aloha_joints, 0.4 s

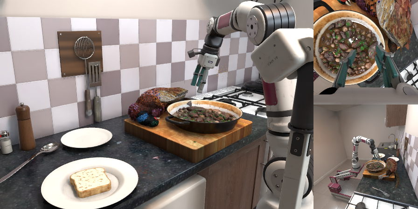R joints -8 12 -42 90 20 70 89, 804 -191 1118, 28 4 -96, 78 -59 20, 54. Torso joints 292. Camera 105 703 1370, 70 -65 -29, -68 -73 0
[-0.146, 0.204, -0.731, 1.568, 0.346, 1.213, 1.548, 0.45, 0.292]

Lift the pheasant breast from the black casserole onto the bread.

[0.067, 0.383, -0.743, 1.444, 0.558, 1.345, 1.486, 0.45, 0.292]
